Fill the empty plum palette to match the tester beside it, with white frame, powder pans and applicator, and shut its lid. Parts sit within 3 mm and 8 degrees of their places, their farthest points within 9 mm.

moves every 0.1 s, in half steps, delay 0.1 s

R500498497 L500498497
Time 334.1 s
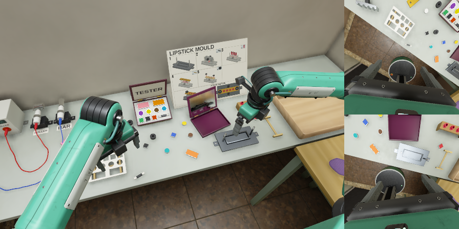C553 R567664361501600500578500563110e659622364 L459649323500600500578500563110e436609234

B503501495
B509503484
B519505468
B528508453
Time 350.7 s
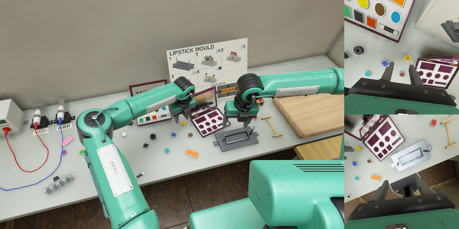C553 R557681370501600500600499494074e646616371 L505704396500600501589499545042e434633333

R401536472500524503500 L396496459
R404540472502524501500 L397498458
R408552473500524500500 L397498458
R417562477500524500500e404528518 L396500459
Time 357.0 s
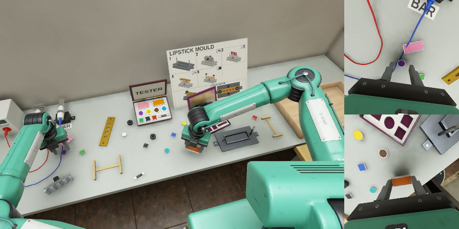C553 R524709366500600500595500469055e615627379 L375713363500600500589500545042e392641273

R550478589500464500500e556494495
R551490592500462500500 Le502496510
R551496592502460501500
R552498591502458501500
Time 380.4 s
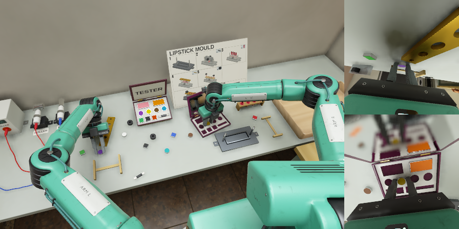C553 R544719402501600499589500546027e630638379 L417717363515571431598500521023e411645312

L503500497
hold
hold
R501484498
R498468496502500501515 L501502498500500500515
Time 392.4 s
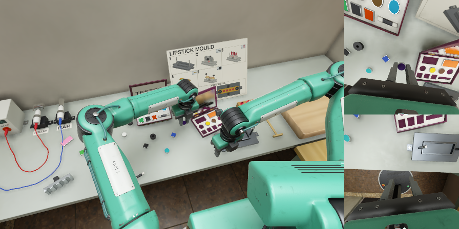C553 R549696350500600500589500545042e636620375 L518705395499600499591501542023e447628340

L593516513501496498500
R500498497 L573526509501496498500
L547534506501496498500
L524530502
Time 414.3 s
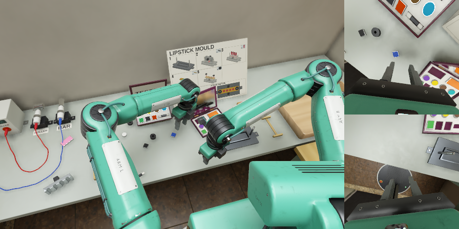C553 R533696344500600500576500565040e617621378 L503704389490599488565516574040e441626336

R415504533500486500500 L383500493504458498500
R407506537500484500500 L384498492504458498500
R404506537500482500500e419514497 L386498493504456498500e434498445
R404504537502480501500 L387498494504454498500
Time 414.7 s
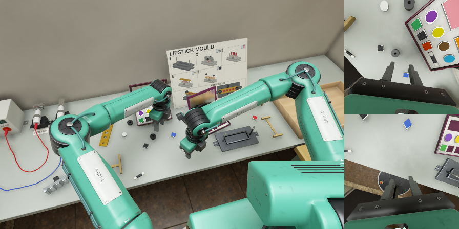C553 R514698352501600499569500573040e601624378 L478705388495599488539513591040e424626324

R405504538502478501500 L386496493503454500500
R405504538502478501500 L387498491504454501500
R405506538502478501500 L387498494504454501500
R405506538500478503500 L387498494504454501500
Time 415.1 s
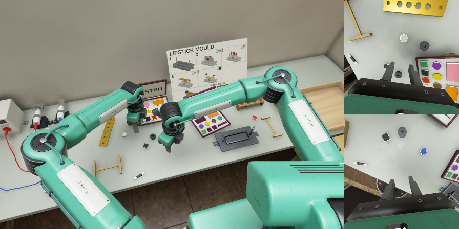C553 R493699361501600500556500583040e584628376 L453704387500600490506510599040e412628311

R405510538500478503500 L389498493504454501500e466502453
R410518539502480501500 L389498493506454502500
R419530534502480501500 L389496493505456504500
R432542529502482501500 L389498493505458504500
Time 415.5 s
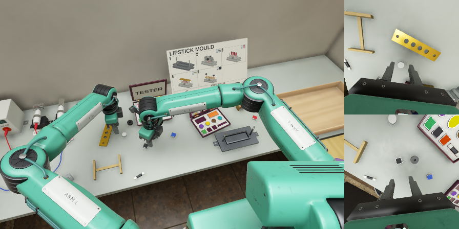C553 R474704369501600499543500590040e566635370 L429704386502600494472506596040e405628301

R453550518502484501500 L387498494503458503500
R475548511503488503500 L387498494503460503500
R491538505502492504500 L389496493505462504500e490508487
R499524502 L391498492505464504500e495504493
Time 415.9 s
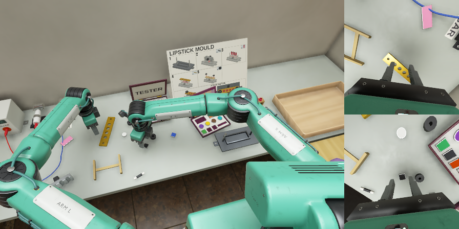C553 R467714372500600500534500594040e559642366 L404705385502600497445504584040e401631295

R503512500 L393504494503466503500
L397512495502470504500
R501498498 L419522494502474504500
L441530495502478504500
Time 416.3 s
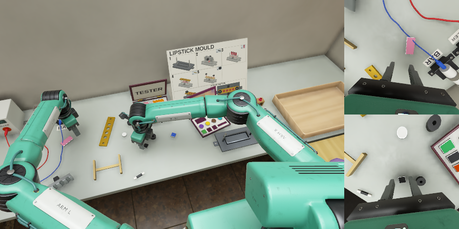C553 R467716372500600500534500594040e559643366 L383708384501600499428502569040e401633295

L469530497502484504500
L488524498
L501512498
L504502498500500500500
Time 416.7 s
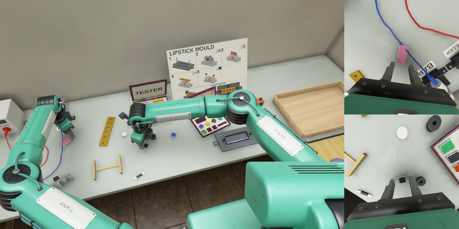C553 R467715372500600500534500594040e559643366 L378713384500600500423500563040e401636296

hold
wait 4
R506498500 L505494497
L507494498
R506496500
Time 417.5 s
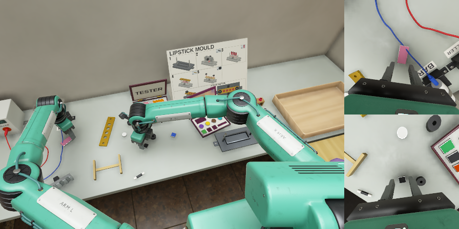C553 R467715372500600500534500594040e559643366 L379713384500600499423500563040e401636296

hold
hold
hold
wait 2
R505510497500498500492 L498510493502500501495
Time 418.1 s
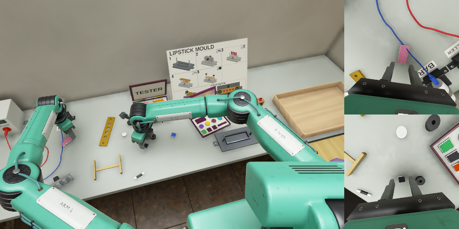C553 R467715372500600500534500594040e560643366 L379713384500600499423500563040e401636296

R509520495500498497500 L493520489
R508522496 L495522488500498500500
R504514498 L500516494
R504508498 L503508497
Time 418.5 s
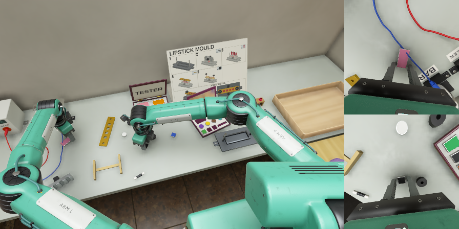C553 R468719372501600500533500594032e559645366 L377718383500600500422500563035e400638295

hold
hold
R501496498502500501487 L503496500500500500489
hold
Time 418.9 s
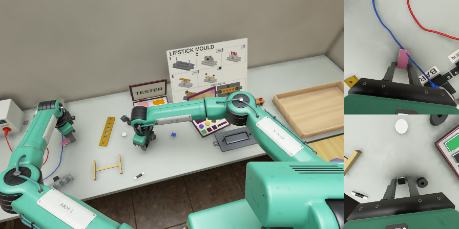C553 R468720372501600500533500594022e560645366 L377718383500600500422500563031e400638295

hold
hold
R503498497500500500496
L503496497502500501496
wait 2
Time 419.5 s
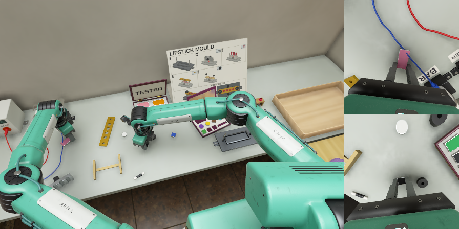C553 R468720372501600500533499594021e560645366 L378718383499600500422499563027e400638295

hold
R503482500499502502500 L509498508
R508462499499504502500 L516498516
R527440502497510500500 L523496522
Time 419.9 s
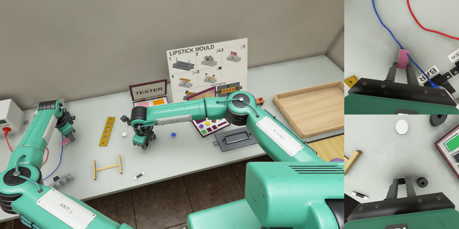C553 R468718372500600500534500594021e561643367 L378718384500600500422500563027e401638296

R550430503497516500500e543454523 L523496522500500500500
R579438506497520500500 L520496520
R600460508496524502500 L515496513500500500510
R612480510496526502500 L509498505500500500509
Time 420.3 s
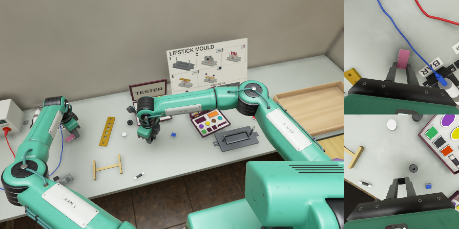C553 R480705373499600499545502589021e576634374 L382718389500600500422500563027e403639300

R615492513496528502500
R615498515496530502500
R614500523496530502500
R613500530496530502500e609496510 L503488497
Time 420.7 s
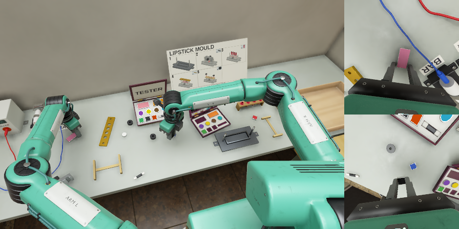C553 R504704376497600496563505578021e601632380 L383718389500600500422500563036e403639301

R611500536496530502500e610494503 L501482498500504500500
R609498542496530502500 L501482498500520500500
R603502545495528503500 L503486497500536500500
R598512545497526503500 L500488494500550500500
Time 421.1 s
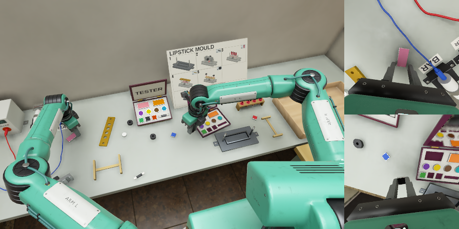C553 R527704384494600495578508562021e625632379 L383716389500600500429500570036e403638300

R590522542497524503500 L498490493500558500500
R570534532499520502500 L498492493500564500500
R546544523499516502500 L496494492500570500536e500502506
R522540511500510500500 L496494492500574500500e500500506
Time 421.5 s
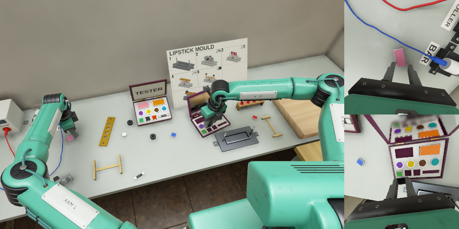C553 R543710392491599494587511548021e639637377 L382714388500600500465500594036e402638299

R510528503500506500500 L496494492500574500500e500502503
R503512500 L496494492500572500500e500504503
L495494491500570500500
L498494490500568500500
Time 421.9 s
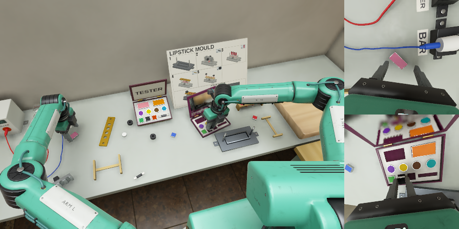C553 R545715393490599494589511545021e640638377 L381713387500600500518500598072e401638297

R503500497 L498496490498562499500
L496496492498552499500
L498496493500542500500
L500496494500526500500
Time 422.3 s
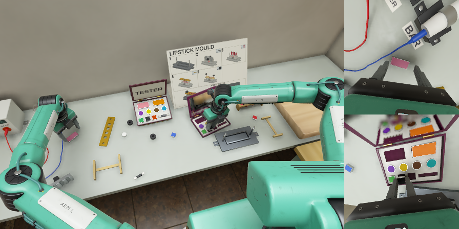C553 R545715393490599494589511545021e640639377 L379713385500600500557500582072e401639296

hold
hold
hold
hold
R501504498502500501500
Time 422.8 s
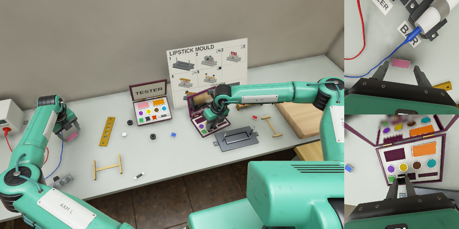C553 R545715393490599494589511545021e640639377 L379713385500600500563500578072e401639296

R498510499
R500512497
R501510498
R503508500
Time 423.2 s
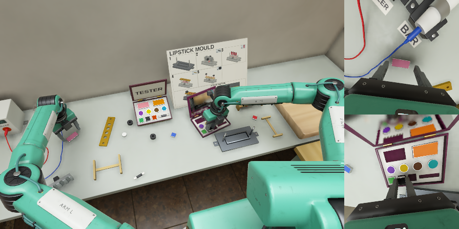C553 R545718393490599495589511545021e639640377 L379713385500600500563500578072e401639296

R503506500
hold
hold
hold
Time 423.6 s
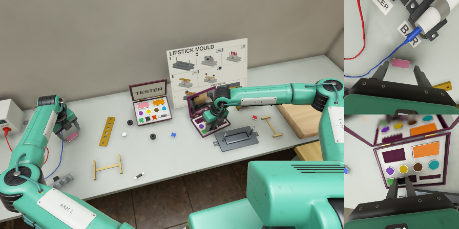C553 R545719393490599495589511545021e639640377 L379713385500600500563500578072e401639296

R501498498500500500510 L501508496500500503494
R501498498500500500504 L500520494
L500522494
L503514497
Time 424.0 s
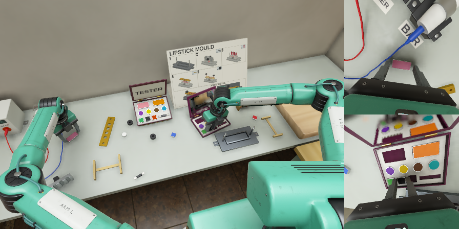C553 R545719393490599495589511545025e639640377 L379717384499600500563501578066e400640295

hold
hold
hold
L501498498500498500486
hold
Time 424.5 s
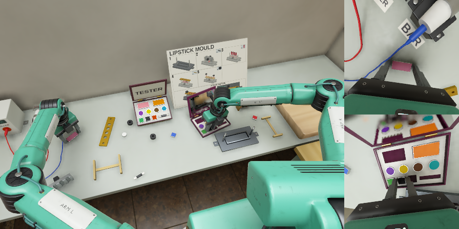C553 R545719393490599495589511545025e639640377 L379718384499600500563500578066e401641295

L503498500500500500500
hold
L503496497
L503496497500500500496
hold
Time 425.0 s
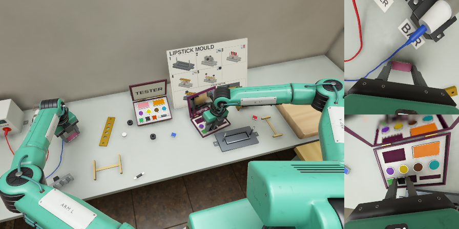C553 R545719393490599495589511545025e639640377 L379718384499600500563500578054e400641295

hold
R506482500 L504480498
R512464502502504501515 L511462499500502500500
R534444510501514498500e530468489 L536444501500504500500
R560440516500526497500e547464482 L563438503500504500500e501468498
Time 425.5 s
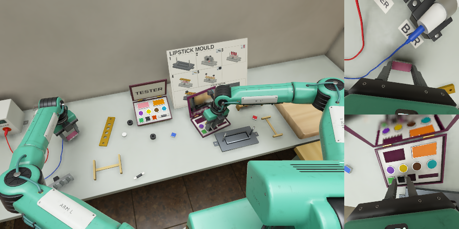C553 R546714393490599495590511543040e642637376 L380713385500600500563500577054e400638294

R584450524501536496500e564472473 L589450506500506500500e503468503
R602470531501540496500e574486468 L607468509500506500500
R611488533501544496500e575492464 L616486508500506500500
R609494534501548493500 L616494508500508500500
